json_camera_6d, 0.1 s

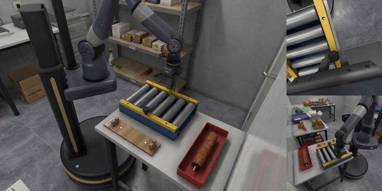R 142 -53 962, -1 79 61, 59 -49 65, 30. Base. Camera 1430, 1 -79 -61
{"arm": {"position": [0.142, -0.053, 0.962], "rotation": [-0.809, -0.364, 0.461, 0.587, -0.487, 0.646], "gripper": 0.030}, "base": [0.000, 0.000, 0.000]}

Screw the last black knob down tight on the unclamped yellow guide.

{"arm": {"position": [0.142, -0.049, 0.964], "rotation": [-0.809, -0.364, 0.462, 0.588, -0.487, 0.646], "gripper": 0.000}, "base": [0.000, 0.000, 0.000]}
